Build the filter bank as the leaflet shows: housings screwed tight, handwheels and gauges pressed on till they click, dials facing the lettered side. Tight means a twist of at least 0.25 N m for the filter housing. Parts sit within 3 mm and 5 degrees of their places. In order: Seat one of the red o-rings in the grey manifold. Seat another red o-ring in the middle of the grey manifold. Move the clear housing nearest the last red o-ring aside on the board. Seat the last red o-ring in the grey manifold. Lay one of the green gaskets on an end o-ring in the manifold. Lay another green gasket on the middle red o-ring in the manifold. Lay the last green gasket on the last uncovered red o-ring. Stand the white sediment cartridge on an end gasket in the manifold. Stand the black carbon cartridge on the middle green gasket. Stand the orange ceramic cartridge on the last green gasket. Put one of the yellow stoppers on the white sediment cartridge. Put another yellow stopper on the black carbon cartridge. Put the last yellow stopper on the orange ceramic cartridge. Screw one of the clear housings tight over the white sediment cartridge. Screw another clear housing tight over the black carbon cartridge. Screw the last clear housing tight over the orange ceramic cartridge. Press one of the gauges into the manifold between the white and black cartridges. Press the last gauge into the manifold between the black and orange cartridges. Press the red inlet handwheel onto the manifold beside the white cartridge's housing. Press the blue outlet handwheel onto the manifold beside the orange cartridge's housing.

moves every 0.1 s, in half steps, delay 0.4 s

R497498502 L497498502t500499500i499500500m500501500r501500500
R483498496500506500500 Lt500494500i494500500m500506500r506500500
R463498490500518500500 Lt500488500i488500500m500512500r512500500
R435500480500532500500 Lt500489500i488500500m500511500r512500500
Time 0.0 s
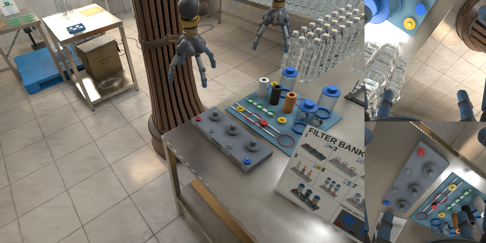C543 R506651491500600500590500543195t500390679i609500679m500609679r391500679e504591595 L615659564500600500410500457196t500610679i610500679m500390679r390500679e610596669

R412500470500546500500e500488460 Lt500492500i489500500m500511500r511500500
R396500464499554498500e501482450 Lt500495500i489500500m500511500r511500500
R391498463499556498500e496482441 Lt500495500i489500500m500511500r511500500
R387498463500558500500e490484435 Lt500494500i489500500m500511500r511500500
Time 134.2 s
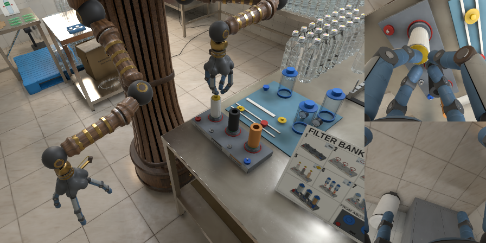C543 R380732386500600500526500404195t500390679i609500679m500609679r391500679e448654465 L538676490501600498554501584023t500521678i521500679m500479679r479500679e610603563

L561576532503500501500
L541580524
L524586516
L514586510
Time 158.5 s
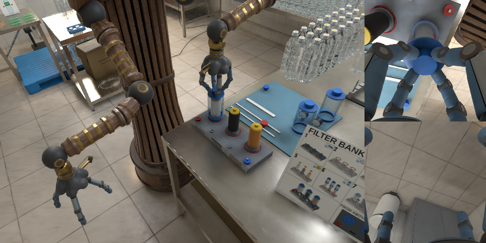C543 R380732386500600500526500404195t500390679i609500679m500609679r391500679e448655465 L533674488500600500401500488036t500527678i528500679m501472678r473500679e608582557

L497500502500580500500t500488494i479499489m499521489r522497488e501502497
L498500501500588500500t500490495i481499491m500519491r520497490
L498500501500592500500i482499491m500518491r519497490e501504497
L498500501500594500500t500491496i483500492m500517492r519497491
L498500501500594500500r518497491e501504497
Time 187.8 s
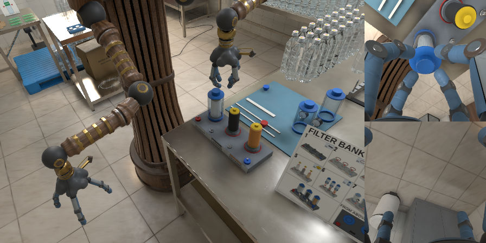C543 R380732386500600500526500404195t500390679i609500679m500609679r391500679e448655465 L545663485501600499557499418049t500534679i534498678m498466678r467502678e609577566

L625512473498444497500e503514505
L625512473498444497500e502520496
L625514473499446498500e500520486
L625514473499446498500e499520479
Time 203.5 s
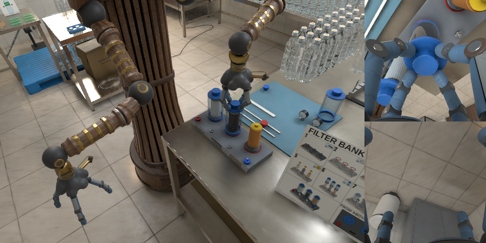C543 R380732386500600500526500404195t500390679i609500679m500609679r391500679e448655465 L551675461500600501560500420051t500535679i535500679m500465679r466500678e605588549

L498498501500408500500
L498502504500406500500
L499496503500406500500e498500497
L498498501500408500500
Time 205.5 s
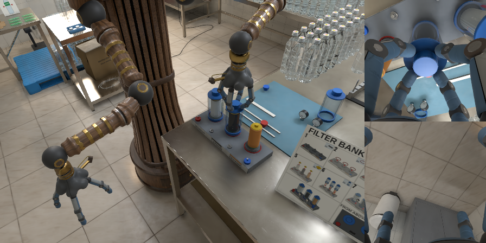C543 R381732386500600500526500404195t500390679i609500679m500609679r391500679e448655465 L551675461500600499411500545051t500535679i535500679m500465679r465500678e605585549

L498498501500418500500e497500492
L499500503500434500500
L499498503499464498500
hold
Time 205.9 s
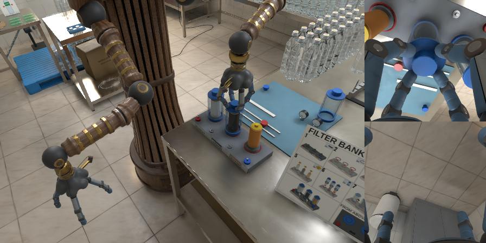C543 R380732386500600500526500404195t500390679i609500679m500609679r391500679e448655465 L551675461500600500403500475051t500535679i535500679m500465679r465500678e604584549

L498498501500500500500
hold
Lt500495500i496500500m500504500r503500501
Lt500489500i490500500m500510500r508500501
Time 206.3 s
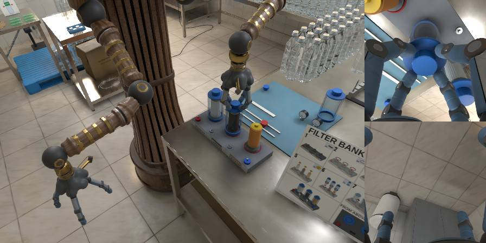C543 R380732386500600500526500404195t500390679i609500679m500609679r391500679e448655465 L551675461501600500421500439051t500535679i535500679m500465679r465500678e604583549

L497498502500502500500t500494500i495500500m500506500r505500500
Lt500495498i493500497m500507497r507500497
L498498504500510500500t500493495i489500494m500511494r510500494
L499498503500536500500t500490494i485500492m500516492r514500493
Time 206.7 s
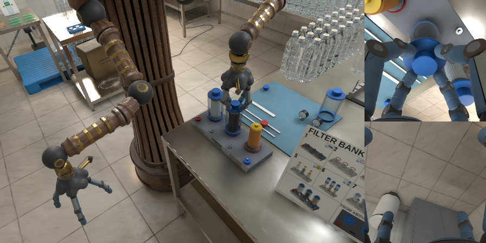C543 R380732386500600500526500404195t500390679i609500679m500609679r391500679e448655465 L551675461500600500420500440047t500532679i533500679m500467679r467500679e604583549

L498496501500564500500t500491496i487500494m501513494r510500495e497506492
L497496502500582500500t500491496i486500494m501514494r511500495
L497496502500590500500i487501494r512499495e500506496
L497496502500594500500
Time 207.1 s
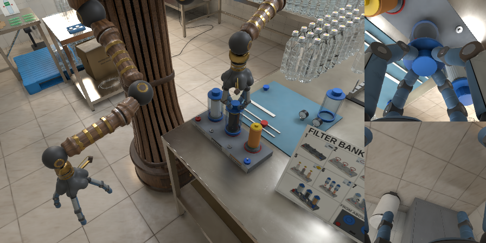C543 R380732386500600500526500404195t500390679i609500679m500609679r391500679e448655465 L551676461500600500416500446037t500528678i529500678m499471678r472500678e604583549

L498496501500594500500e499502498
L498496501498594501500
L497496502500594500500e500510496
L498496501500594500500
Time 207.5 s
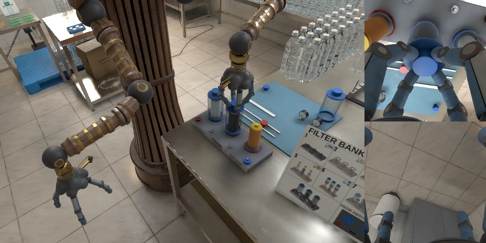C543 R380732386500600500526500404195t500390679i609500679m500609679r391500679e448654465 L551676461500600500400500506037t500527678i528500678m499471678r472500678e605584549

L497496502500594500500e497506492
L497496502500594500500
L497496502500594500500m502514493e498502497
L497496502500594500500
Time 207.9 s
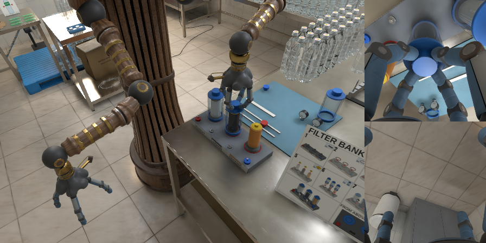C543 R381732386500600500526500404195t500390679i609500679m500609679r391500679e448654465 L551676461500600500430500571037t500527678i528500678m499471678r472500678e605586549

L497496502500594500500e497508492
L497496502500592500500
L497496502500592500500e496506490
L497496502500594500500
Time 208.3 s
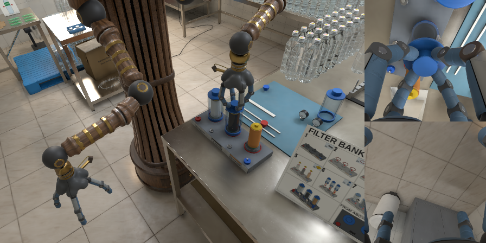C543 R381732386500600500526500404195t500390679i609500679m500609679r391500679e448655465 L551676461500600500494500600037t500527678i528500678m499472678r472500678e605586549

L496496500500594500500e497502495
L497496502500594500500
L497496502500594500500e496508490
L497496502501594502500
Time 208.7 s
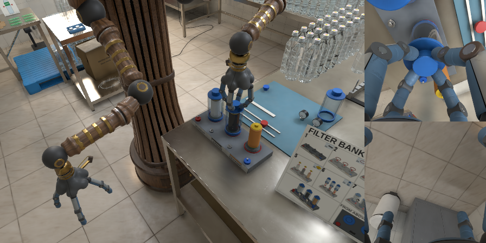C543 R380732386500600500526500404195t500390679i609500679m500609679r391500679e448654465 L551676461500600500561500579037t500528678i528500678m499472678r472500678e605587549

L497496502500594500500e496504490
L497496502500594500500i487502494m503514494r511498495
L497496502500594500500e496500493
L497496502500594500500
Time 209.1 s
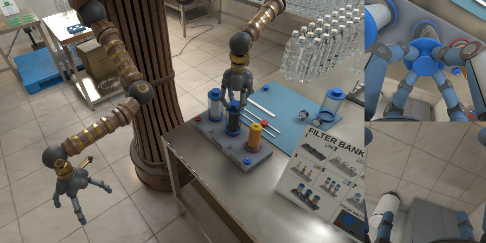C543 R381732386500600500526500404195t500390679i609500679m500609679r391500679e448655465 L551676461500600501598500518037t500528678i528500678m499472678r472500678e605588549

L497496502500594500500e498504494
L497496502500592500500
L498496504500592500500e497502495
L498496504500594500500
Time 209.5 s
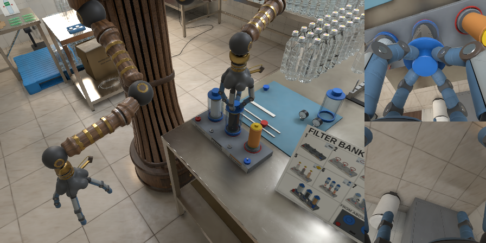C543 R380732386500600500526500404195t500390679i609500679m500609679r391500679e448655465 L551676461500600501586500448036t500528678i528501678m500472678r472500678e605588549

L497496502500594500500e500504496
L498496501500590500500t500490495i486500493m500513493r510499495
L497496502500582500500
L498496504500560500500e499500498
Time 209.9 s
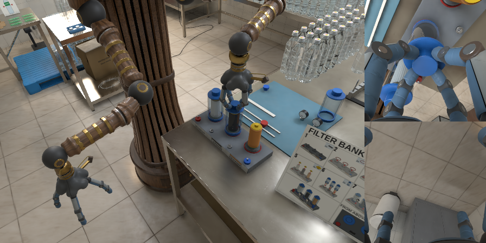C543 R380733386500600500526500404195t500390679i609500679m500609679r391500679e448655465 L551676461501600500531500405036t500528679i529502678m501472678r473500678e605588549

L498496501500530500500
hold
Lt500494497i490500496m501510495r506500498
hold
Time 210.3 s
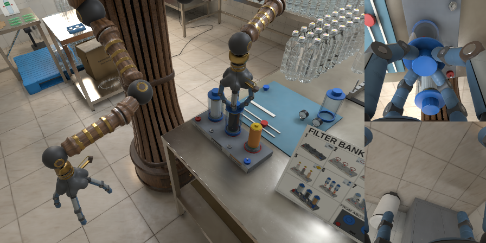C543 R380732386500600500526500403195t500390679i609500679m500609679r391500679e448654465 L551676461501600500467500406037t500528678i529501678m501472678r473500678e605589549

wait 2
L497494502
hold
L497494502
hold
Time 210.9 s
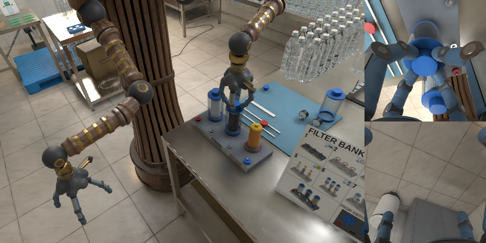C543 R380732386500600500526500404195t500390679i609500679m500609679r391500679e448655465 L551676461501600500460501408037t500528678i529501679m500471678r472500678e605589549

hold
Lt500496499i494500498m500506498r503500499
Lt500499500i499500500m500501500r501500500
L497494502500498500500t500501500i501500500m500499500r499500500
L497494502500492500500t500502499i501500499m500499499r498500499
L497496502500468500500t500502499i502500499m500498499r498500499
L498498501500442500500t500503500m500498500r497500500
L499500503499422498500t500503501i503500500m500497500r496500501e498504494
Re496500498 L499500503499410498500t500502500e497496495
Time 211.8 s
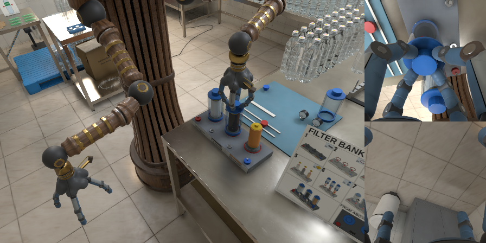C543 R380732386500600500526500404195t500390679i609500679m500609679r391500679e448655465 L551676461500600500461501408040t500529679i531501679m501470679r471500679e605588549

L498500504500408500500t500502500
L497498502500408500500i501499500m499499500r498500500e496502493
L500494500500406500500
L498498501500406500500t500501500e497504492
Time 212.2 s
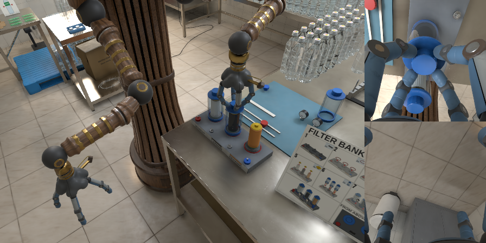C543 R380732386500600500526500403195t500390679i609500679m500609679r391500679e448654465 L551675461501600500508500400046t500532679i533501679m501467679r468500678e605589549

L498498501500406500500e497502492
L499500503500406500500e497500495
Re498504497 L499500503500408500500
L498496501500408500500
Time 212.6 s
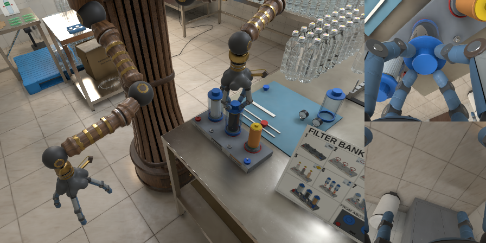C543 R380732386500600500526500404195t500390679i609500679m500609679r391500679e448655465 L551675461500600501578500437049t500534679i535500679m500466679r466500679e605588549

L497498502500406500500
L498500504500406500500e497502495
L498496501500408500500
L498498501500408500500
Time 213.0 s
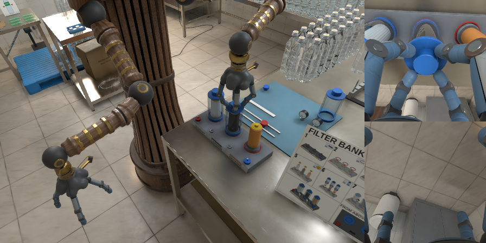C543 R380732386500600500526500404195t500390679i609500679m500609679r391500679e448655465 L551675461500600500600500495049t500535679i535500679m500466679r465500679e605587549

L499498503500406500500e497502492
L499498503500406500500
L498498501500406500500e497500492
L499500503500406500500e497496495
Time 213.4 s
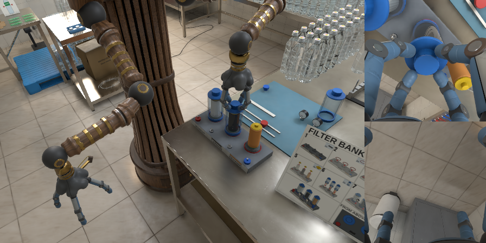C543 R380732386500600500526500404195t500390679i609500679m500609679r391500679e449656465 L551675461500600500578500563049t500535679i535500679m500466679r465500679e605587549

L498498501500408500500
L497500502500408500500e499500498
L498498501500406500500
L499498503500406500500e498502494
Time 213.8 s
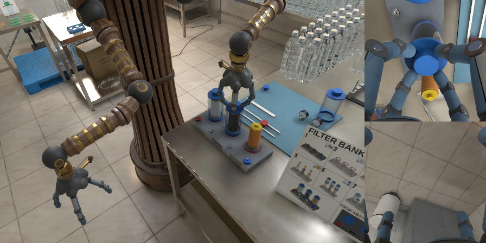C543 R380732386500600500526500403195t500390679i609500679m500609679r391500679e448654465 L551675461499600500517500599049t500535679i535500679m500466679r465500679e605587549

L499498503500408500500e500500496
L498498504498408501500e498496497
L497500502500406500500
L498496501500406500500e497496495
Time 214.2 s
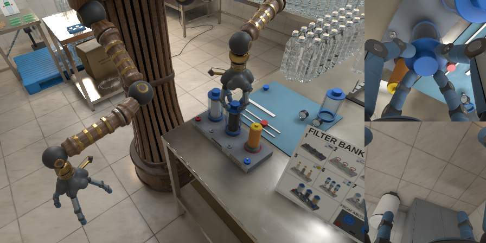C543 R380732386500600500526500404195t500390679i609500679m500609679r391500679e448655465 L551675461500600500447500585049t500535679i535500679m500466679r465500679e605586549

L498496501499408498500
L499498503499408498500
L497498502500408500500e497502492
L499498503500416500500
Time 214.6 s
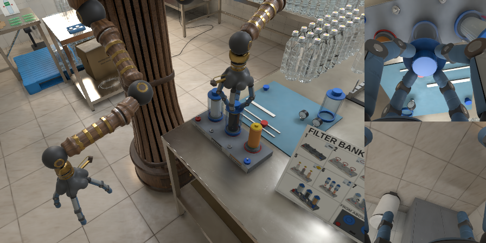C543 R380732386500600500526500404195t500390679i609500679m500609679r391500679e448655465 L551675461500600500404500529049t500535679i535500679m500466679r465500679e605585549

L499498503500434500500e497494495
L497500502500466500500
hold
L498498501500500500500
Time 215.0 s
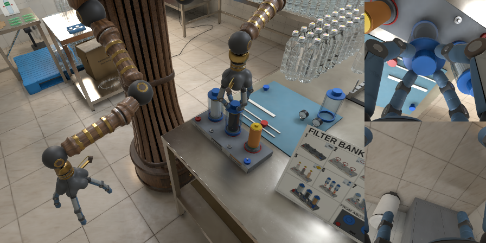C543 R380732386500600500526500404195t500390679i609500679m500609679r391500679e448654465 L551675461500600500408500460049t500535679i535500679m500466679r465500679e604583549

hold
hold
hold
L499500503
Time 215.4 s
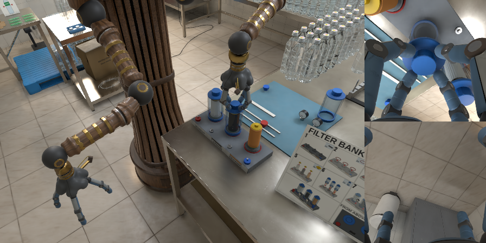C543 R380732386500600500526500404195t500390679i609500679m500609679r391500679e448655465 L551675461500600500420500440049t500535679i535500679m500466679r465500679e604582548

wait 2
Li499500500m500501500
Lt500494500i493500500m500506500r506500500
Lt500489500i489500500m500511500r511500500
L497500502500506500500t500498499i496500498m500504498r504500498
L497500502500532500500t500496498i492500496m500508496r508500496
L497500502498560501500t500493495i487500492m501513492r511500493
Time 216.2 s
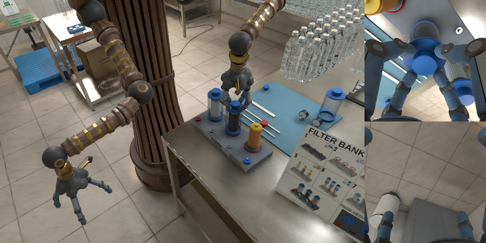C543 R380732386500600500526500404195t500390679i609500679m500609679r391500679e448655465 L551676461500600500420500440049t500534679i534500679m500466679r466500679e604582548

L498498501498578501500i486501493r512500494e500510496
L498496501500590500500i487501494m501513494r511500495
L497496502499594498500e497502495
L497496502500594500500r511499495
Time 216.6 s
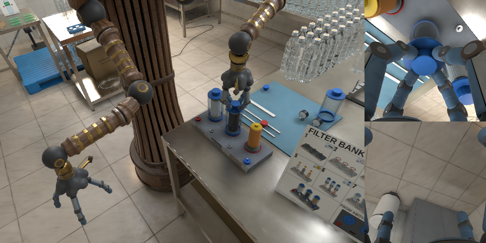C543 R380732386500600500526500404195t500390679i609500679m500609679r391500679e448655465 L551676461500600500414500449039t500529678i530499678m499470678r472500678e604583548

L497496502500594500500e500510496
L496496500500592500500
L496496500500592500500e498508494
L496496500500594500500
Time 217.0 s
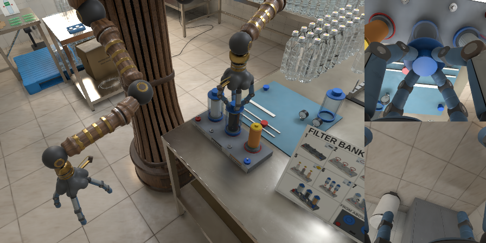C543 R380732386500600500526500404195t500390679i609500679m500609679r391500679e448655465 L551676461500600499401500512037t500528677i529499678m498471677r472501677e605584549

L496496500500594500500e497508492
L496496500500594500500e497504492
L497496502500594500500i488502495m503512495r511498495
L497496502500594500500e498504497
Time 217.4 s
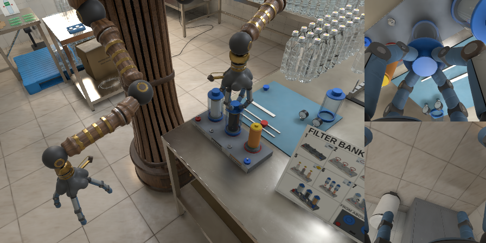C543 R381732386500600500526500404195t500390679i609500679m500609679r391500679e448654465 L551676461500600500433500575037t500528677i528499678m498471678r472501677e605585549

L496496500500592500500
L494496502500592500500e497508492
L495496503501594502500
L495496503500594500500e496506490
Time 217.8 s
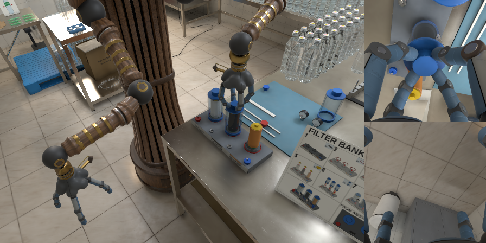C543 R380732386500600500526500404195t500390679i609500679m500609679r391500679e448654465 L551676461500600500500500600037t500528677i528499678m498472678r472501677e605587549

L495496503500594500500
L495496503500594500500e497504492
Re498504497 L497496502500594500500
L495496503500594500500e497500495
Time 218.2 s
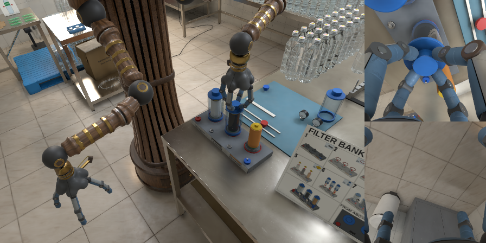C543 R381732386500600500526500404195t500390679i609500679m500609679r391500679e448654465 L551676461499600500566500576037t500528677i528500678m498472678r472501677e605588549

L497496502500592500500
L497496502500592500500e497506492
L498496504500594500500
L497498502500594500500e497504492
